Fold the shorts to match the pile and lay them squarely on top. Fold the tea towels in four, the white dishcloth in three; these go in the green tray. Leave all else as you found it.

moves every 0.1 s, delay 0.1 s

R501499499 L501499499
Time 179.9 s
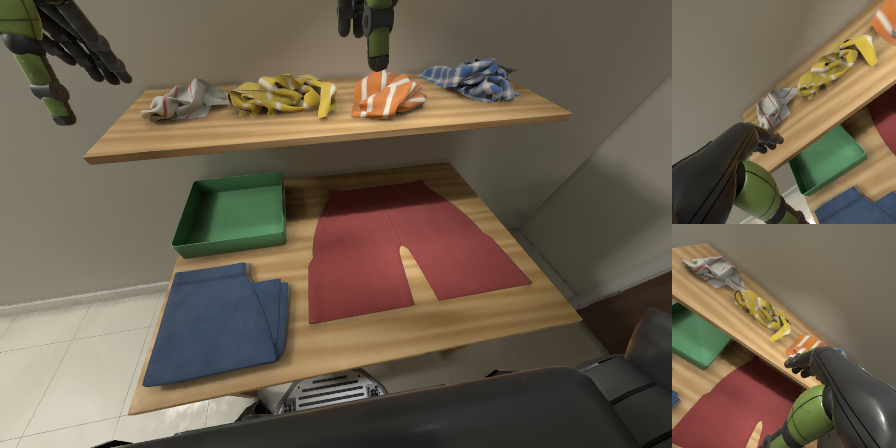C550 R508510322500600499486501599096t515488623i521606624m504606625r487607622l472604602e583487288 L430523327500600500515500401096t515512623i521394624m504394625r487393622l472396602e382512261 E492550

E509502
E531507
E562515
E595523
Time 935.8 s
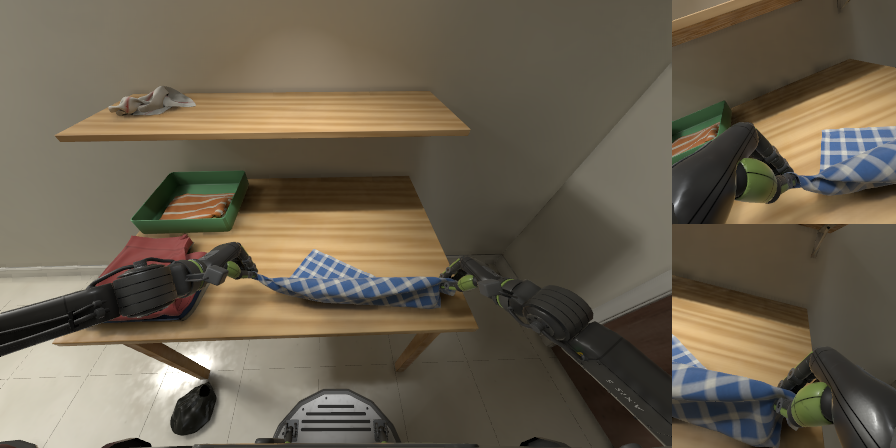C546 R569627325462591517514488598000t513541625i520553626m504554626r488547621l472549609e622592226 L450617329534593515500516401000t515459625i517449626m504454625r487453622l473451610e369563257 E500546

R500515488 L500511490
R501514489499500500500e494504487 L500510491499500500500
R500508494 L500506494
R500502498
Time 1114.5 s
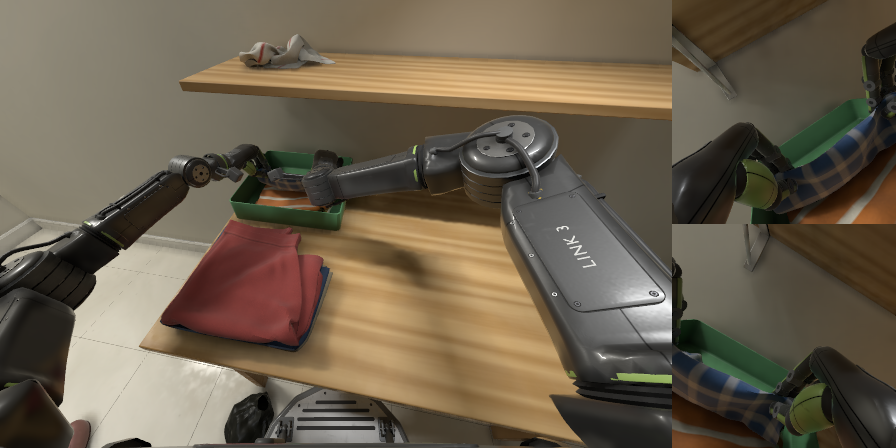C546 R491594395492584553515448584000t517535624i522550625m504550625r487547622l472549609e554535317 L448594403533584542469552420000t515465625i521450625m504449625r488453622l472451609e393572294 E500546

R499505491494500501500 L501504491494501502500
R500505490494500501500 L501504491495500502500
R500504491494500501500 L500504490495498502500
R499504491494500501500 L499504490494497503500
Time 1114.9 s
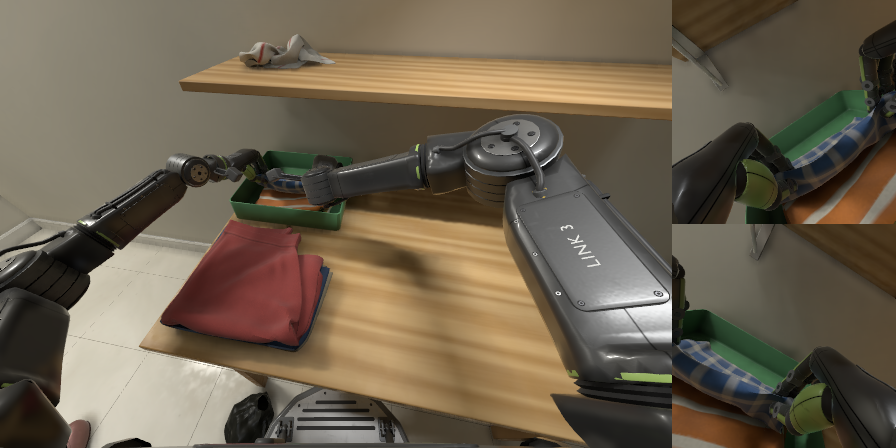C546 R490597391491589545515457589000t517535624i522550625m504550625r487547622l472549609e555535317 L447596399530589535469544416000t515465625i521450625m504449625r488453622l472451609e392571294 E500546

R500504491494500501500 L500505491494498503500
R500504491494500501500 L501504491494498502500
R500503492495500501500 L500503492495497502500
R500503493496500501500 L500502493496497502500
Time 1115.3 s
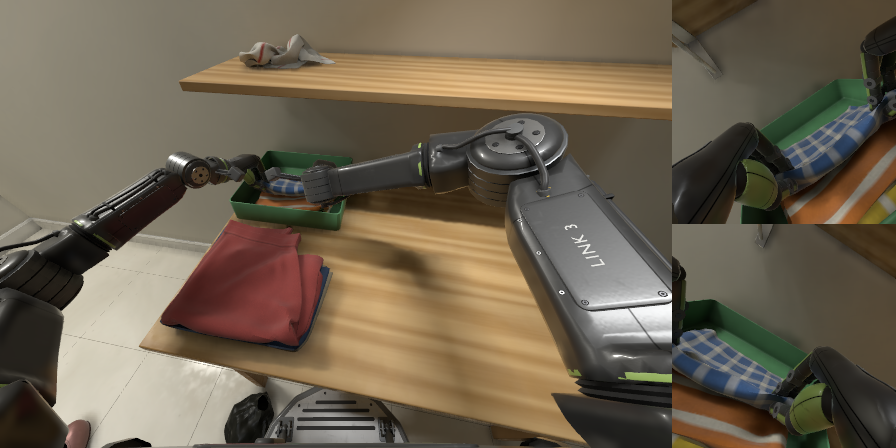C546 R490599388490592538516464592000t517535624i522550625m504550625r487547622l472549609e556535317 L447599395526592529470536412000t514465625i521450625m504449625r488453622l472451609e391570293 E500546

R500503494496500500500 L500502493496496501500
R500502494496500500500 L500502494496496501500
R500502495496500501500 L500502495497496501500
R500501496497500501500 L501501495497496501500
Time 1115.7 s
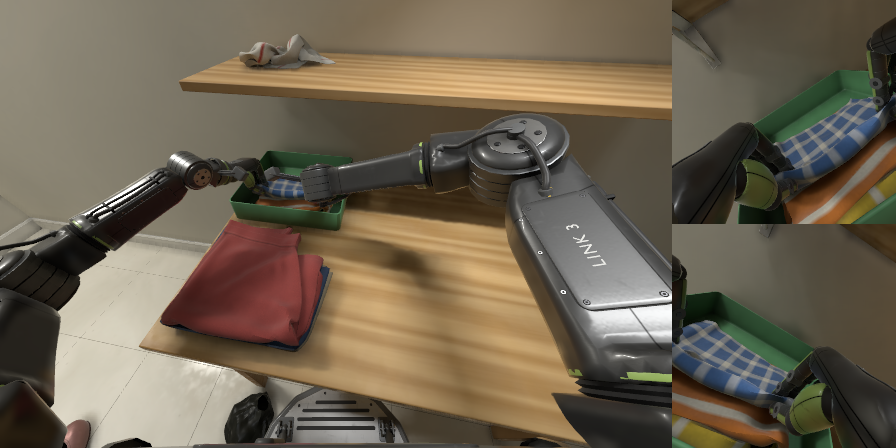C546 R489600385489594532516470594000t517535624i522550625m504550625r487547622l472549609e556535317 L446600393523594525475531408000t514465625i521450625m504449625r488453622l472451609e391570293 E500546

R500501496497500501500 L501501495497497501500
R500501496 L501500496497497501500
R501500497498500500500
L501499498
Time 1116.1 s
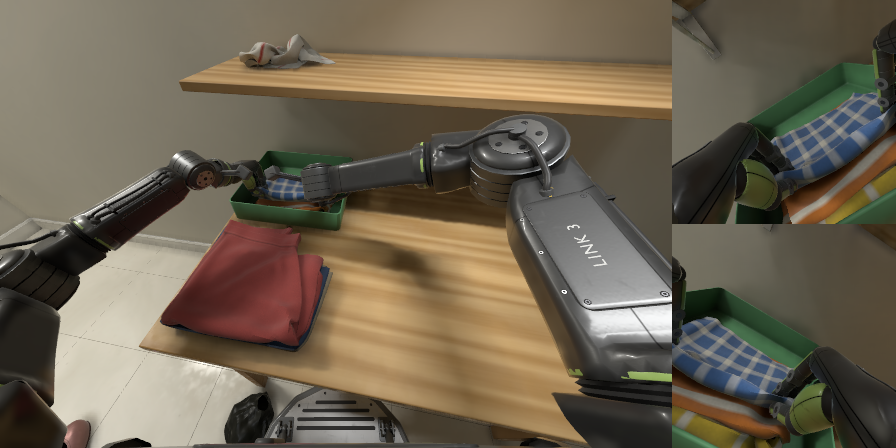C546 R489602384489595528516474595000t516535624i522550625m504550625r487547622l472549609e557535317 L446601391521595522480526406000t514465625i521450625m504449625r488453622l472451609e391570293 E500546

hold
hold
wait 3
L500499500
hold
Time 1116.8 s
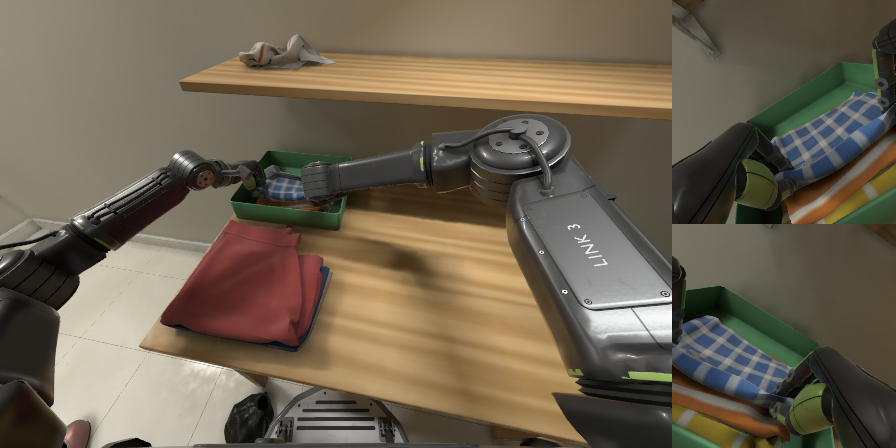C546 R489601384489595527516475595000t516535624i522550625m504550625r487547622l472549609e557535317 L446602391521595522479526406000t514465625i521450625m504449625r488453622l472451609e391570293 E500546

hold
R501500498 L501499498500499500500
R501501498t501523491i498488495m500497498r500503500l499504500 L501500498499498500500t503475490i499512495m501503498r500497500l499496500
R501501498t500508497i499503500m500508500r500510500l499512501 L501501498t502492496i500497499m501493500r500490500l498487501
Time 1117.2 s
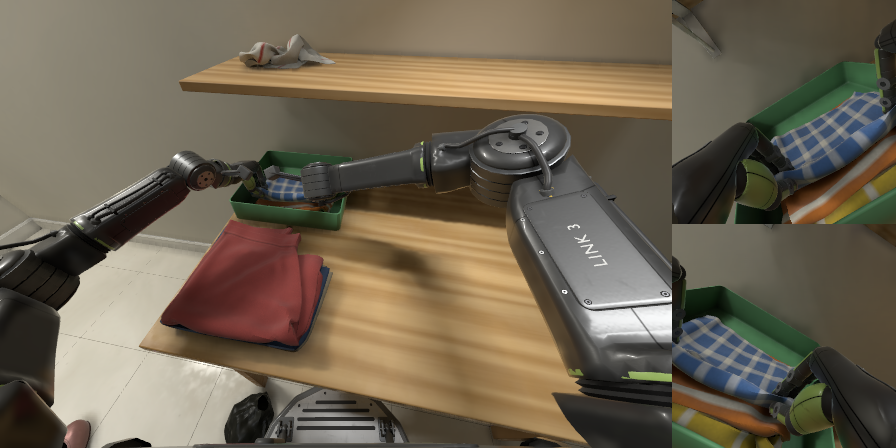C546 R489602384489595527516475595000t517535624i522550625m504550625r487548622l472550609e557535317 L446602391521595522481526405000t514465625i521450625m504449625r487452622l472451609e391570293 E500546

R500500497t499494500i499515500m500511500r499521502l499517501 L501500497500499501500t501506499i500485501m500485500r499479502l499480501
R500500497499500500500t498490500i499517500m500515500r500514500l501516500 L500500497499498501500t500510500i499483501m500484501r500486500l500485500
R501500497t499487501i499519500m500513501r501508499l501509499 L500500497499498500500t500513501i499483499m500488500r501493499l501493499
R501500497499500501500t499493500i499508499m500508500r501504499l501505499 L501499497t500507501i499493499m500495500r501496498l501496499
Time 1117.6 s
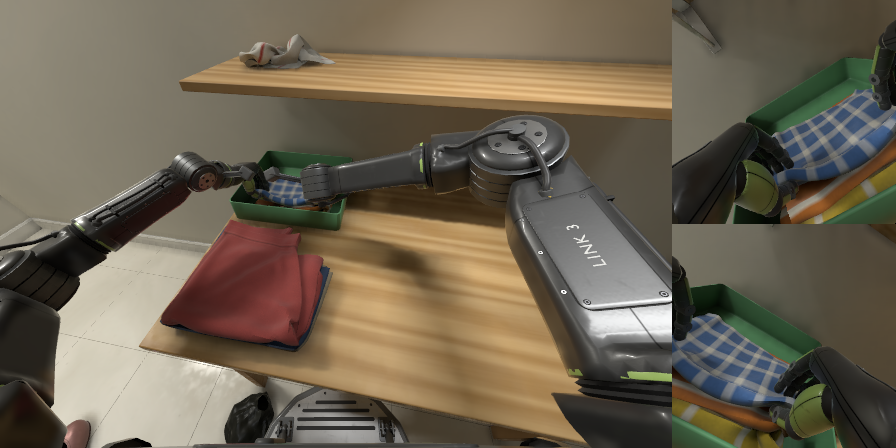C546 R489602383489596527516475596024t515527624i521567626m504566625r487565622l472568610e557535317 L446603390520596521483525405024t515472624i521434626m504433625r487436622l471432610e391570293 E500546

R501499496t500498500i500501499 L500498496499499500500t500502500i500498499
R500498496499500500500i500498500r500503500 Lm500501500l501498500
R501498497499500500500m500499500 L501498497
R501499498l500501500 L501499497
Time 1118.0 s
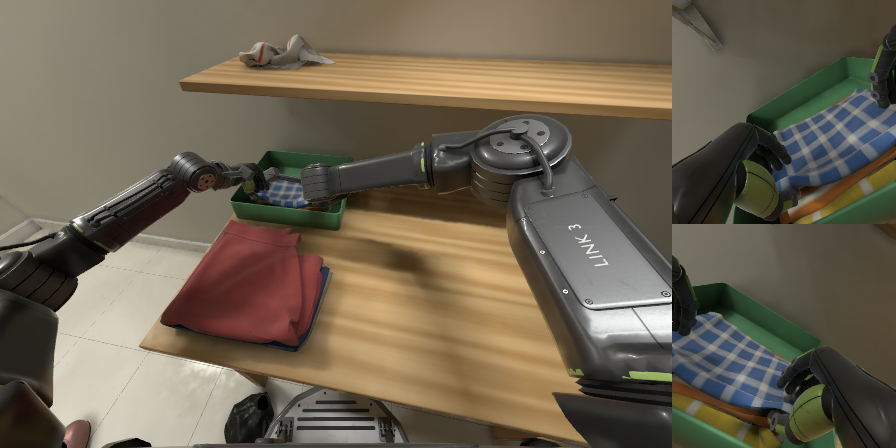C546 R489602382488596525517477596028t515525624i521568625m504568625r487568622l472570609e557535317 L445602389520596520484524404028t515474624i521432625m504432625r488432621l472430609e390570292 E500546

R501499498 L501499497499500501500
hold
hold
hold
R503492496 L498492497
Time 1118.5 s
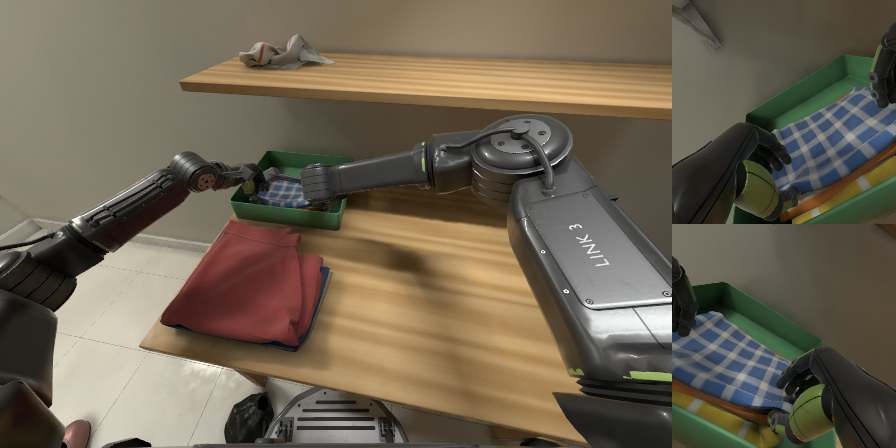C546 R489603381488596525517477596028t515525624i521568626m504568625r487569622l472571609e557535317 L445603389519596520484523404028t515474624i521432625m504432625r488432621l473430609e390570292 E500546

R504486493 L496485495
R503482493502500500500 L497482494502500499500
R501482493503500500500 L499482493504500499500
R500482492504500499500 L499482492505500499500
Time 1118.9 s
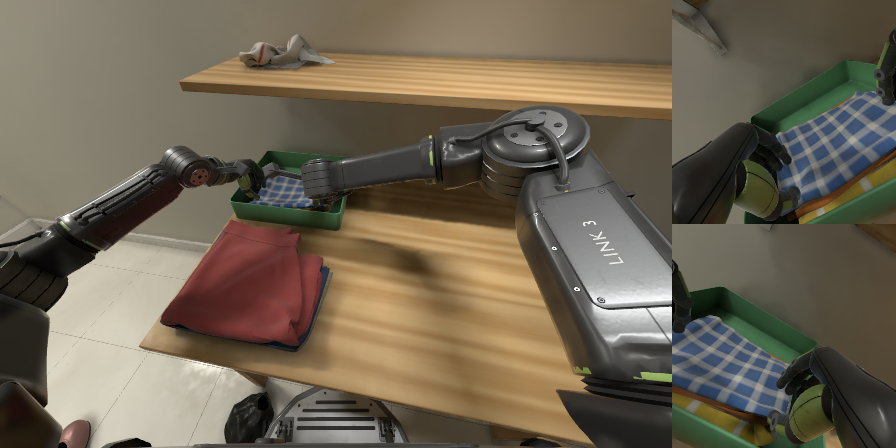C546 R489597379488596527517475595027t515525624i521568626m504567625r487569622l472571609e559530316 L444597387520596522484525404028t515474624i521432625m504432625r488432621l473430609e388568290 E500546

R499482491505500499500 L499482491505500500500
R499482488507500499500 L499483488506500499500
R499484486508500499500 L499483486507500499500
R499484484508500498500 L498483484508500499500
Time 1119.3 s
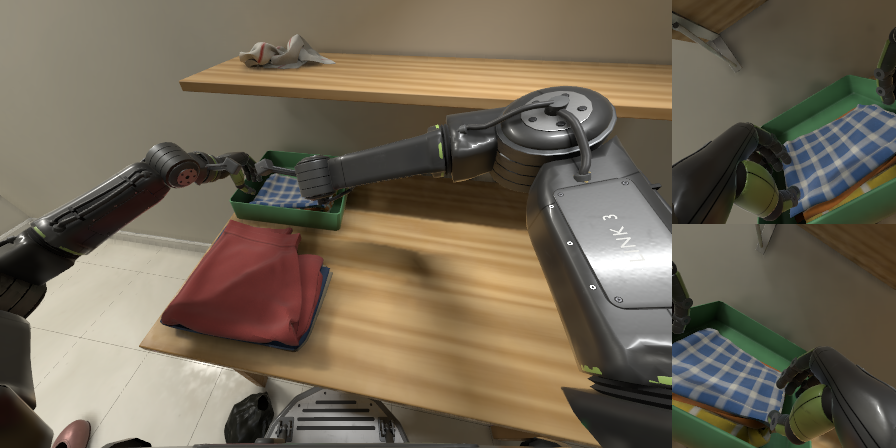C546 R489589375490593535516466593027t515525624i521568626m504567625r487569622l472571609e559525315 L443589383521593530485533407028t515474624i521432625m504432625r488432621l473430609e383567285 E500546

R498484482508500498500 L498484483509501498500
R498484482507500499500 L498484482508500498500
R500485482506500499500 L498484482506500499500
R502484482506500499500 L497484483505500500500
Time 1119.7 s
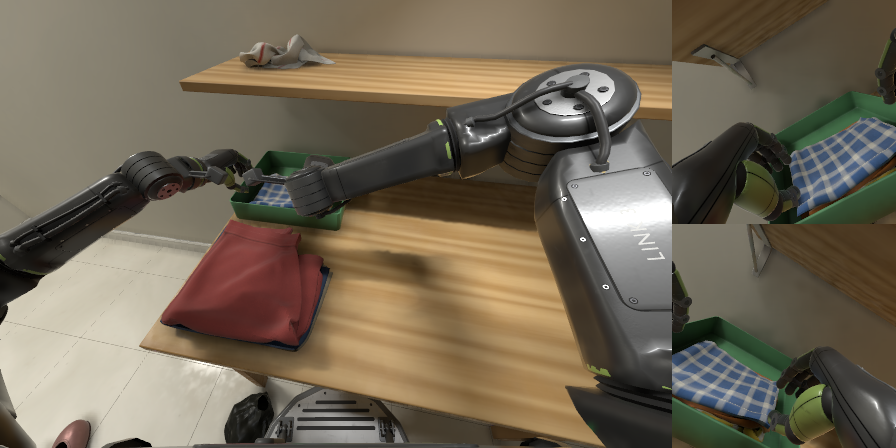C546 R488582369491588546515456588027t515525624i521568626m504567625r487569622l472571609e558521313 L442582376523588541485545412028t515474624i521432625m504432625r488432621l473430609e378566277 E500546

R503485481505500499500 L496484483504500499500
R505485481504500499500 L495485483504500499500
R507486481504500499500 L494486483504500499500
R508486481504500499500 L494486483504501499500
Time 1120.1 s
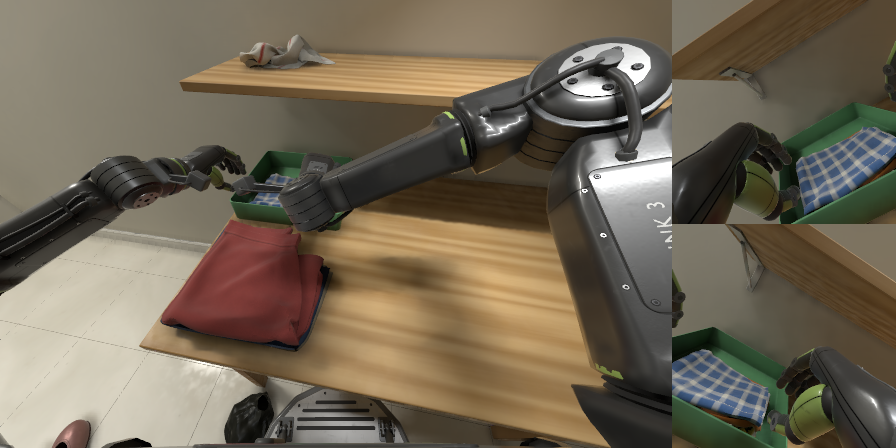C546 R489575361493585553514449585027t515525624i521568626m504567625r487569622l472571609e559516311 L440576369524585548486551415028t515474624i521432625m504432625r488432621l473430609e374563269 E500546

R509487481504500499500 L494486484504501500500
R509488482504500500500 L494488485504500500500
R510489483503500500500 L494489486504500499500
R510490483503500499500 L493489486504500499500
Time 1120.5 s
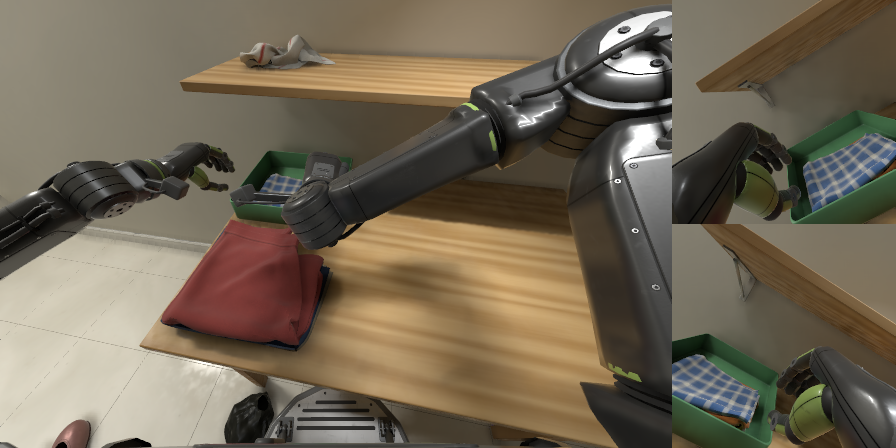C546 R493570353493581558514443581027t515525624i521568626m504567625r487569622l472571609e562511308 L436570363525581553486557419028t515474624i521432625m504432625r488432621l473430609e370559261 E500546

R510491483503500499500 L493490486503500500500
R510491484503500499500 L494491487503500500500
R510492485503501499500 L495492489503500499500
R507495491502501500500 L497495493
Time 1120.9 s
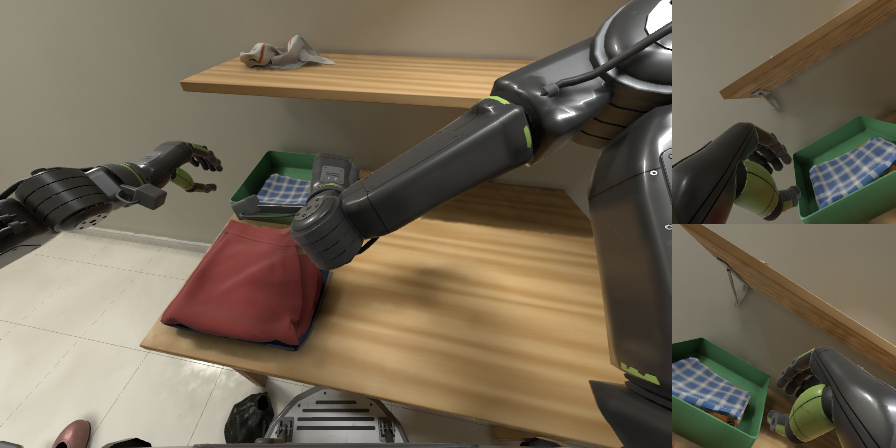C546 R497566346494578562513439578027t515525624i521568626m504567625r487569622l472571609e563508306 L433566358525578557487561422028t515474624i521432625m504432625r488432621l473430609e368555253 E500546

L499497497
hold
L501499500
hold
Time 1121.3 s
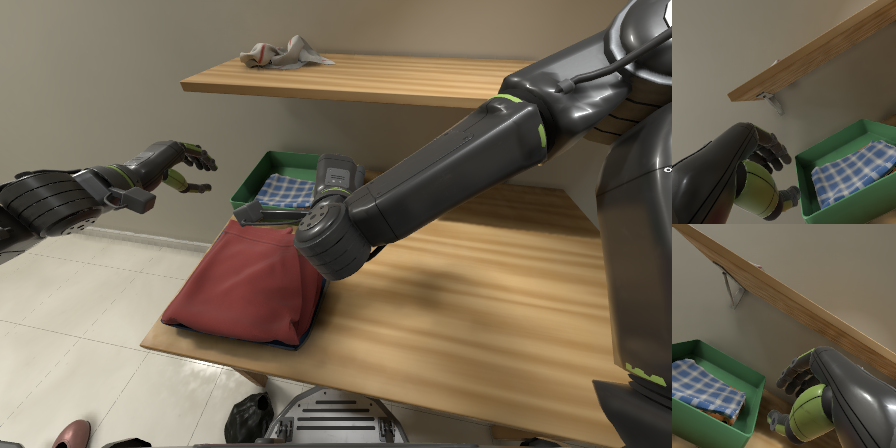C546 R498565345494578563514438578027t515525624i521568626m504567625r487569622l472571609e563508306 L432566357526578558487562423028t515474624i521432625m504432625r488432621l473430609e368554252 E500546

hold
R501498499 L501498499
R501494499e499493499 L501494499e500494500
R501488499e499488499 L501488500e500488500
R501483499e499483500 L501482500e500483499
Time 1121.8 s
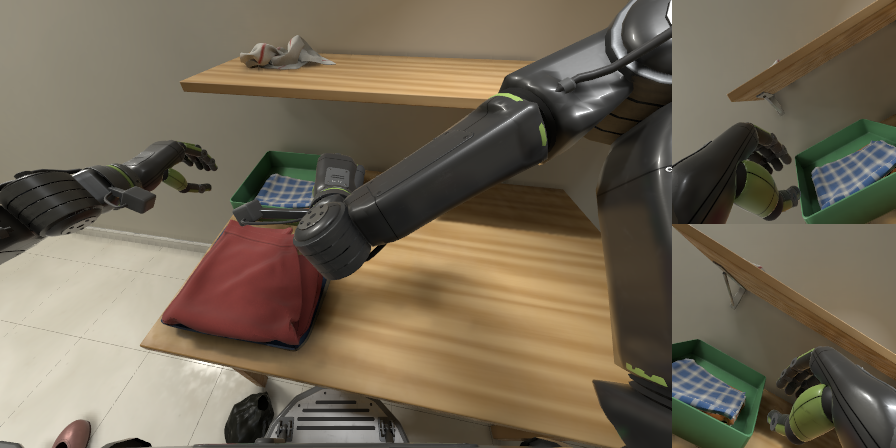C546 R498565345494578563514439578027t515525624i521568626m504567625r487569622l472571609e563506306 L433565357526578558487562422028t515474624i521432625m504432625r488432621l473430609e368553252 E500546

R501479499e499480500 L501479499e500480499
R501475499e500477499 L501475499e500478499
R501473499e501477498 L501473499e500479500
R501475499e501478499 L501475499e500479500
